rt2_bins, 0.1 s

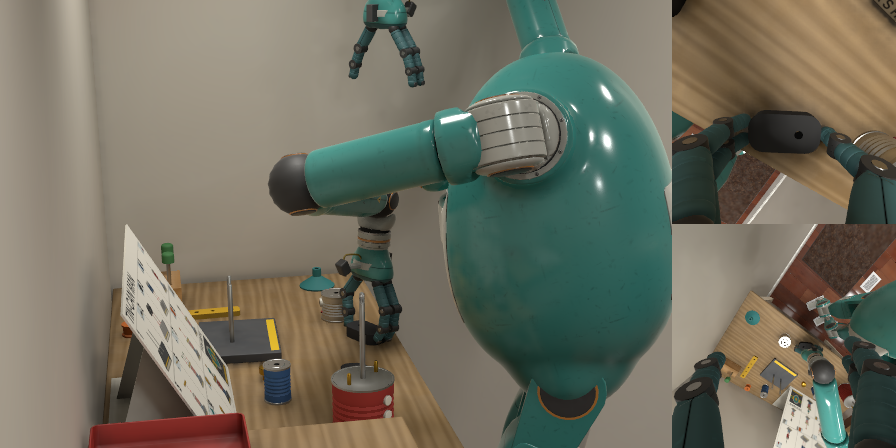R 312 -256 444, 1 0 -100, -91 42 -1, 126, tips 0 -75 146, 12 74 147, -12 74 147. L 297 -44 23, 7 10 -99, 83 -56 0, 75, tips 0 48 146, 12 -44 147, -12 -45 147. Base. Camera -171 1780 745, 26 -93 -27, -96 -27 -2

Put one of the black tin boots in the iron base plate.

0 128 128 128 128 128 128 0 128 128 128 128 128 128 128 128 128 128 128 128 128 128 128 141 128 125 127 128 130 128 128 130 128 128 128 128
